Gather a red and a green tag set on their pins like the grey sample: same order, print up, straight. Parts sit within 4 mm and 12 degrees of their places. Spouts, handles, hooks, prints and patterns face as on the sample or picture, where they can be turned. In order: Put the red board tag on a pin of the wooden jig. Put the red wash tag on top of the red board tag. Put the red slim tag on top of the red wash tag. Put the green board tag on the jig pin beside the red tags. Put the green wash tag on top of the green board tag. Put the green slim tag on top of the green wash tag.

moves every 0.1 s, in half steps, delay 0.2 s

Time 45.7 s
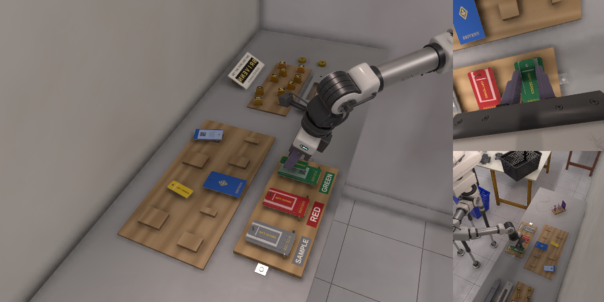C544 R533662410468594516543499590025e639594418

R500516500
R501512498500500500510
R500506500500500500507
hold
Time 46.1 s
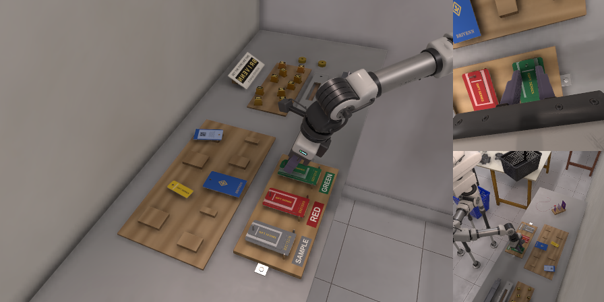C544 R533665410468594516543499590025e639596419

hold
hold
hold
hold
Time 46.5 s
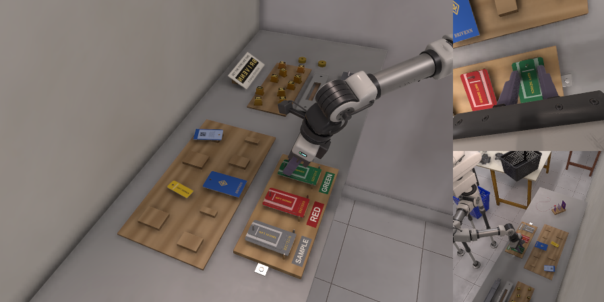C544 R533666410468594516543499590032e639596419

hold
R500488500
R501472498
R503446497
R508426495
R520418486
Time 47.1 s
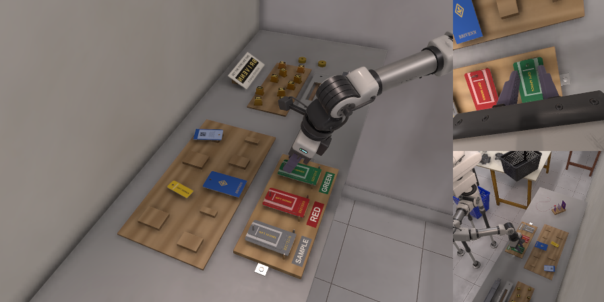C544 R533658410468593516543499590032e639593418

R527426478
R525446479
R516466486
R506484494
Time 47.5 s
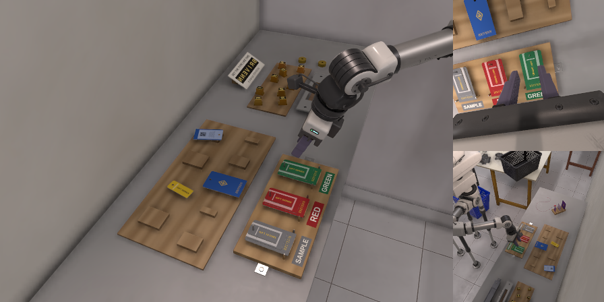C544 R538644406468593516543499590032e645585415

hold
hold
hold
hold
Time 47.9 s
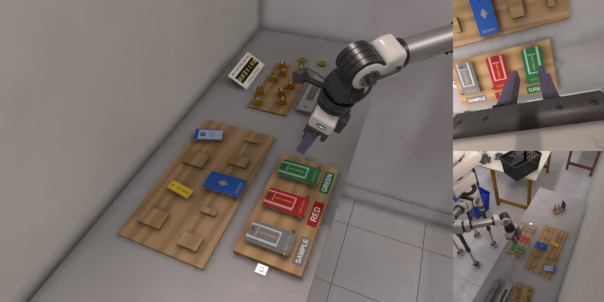C544 R539643405468594516543499590032e645584414

hold
hold
hold
hold
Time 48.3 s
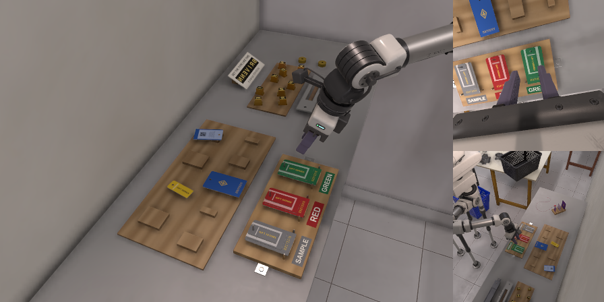C544 R538643405468594516543500590032e645584414

hold
hold
hold
hold
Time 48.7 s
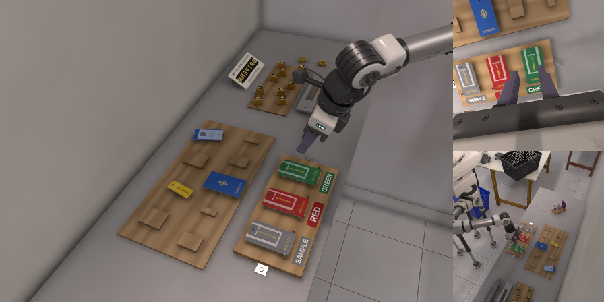C544 R538643405468594516543500590032e645584414

done
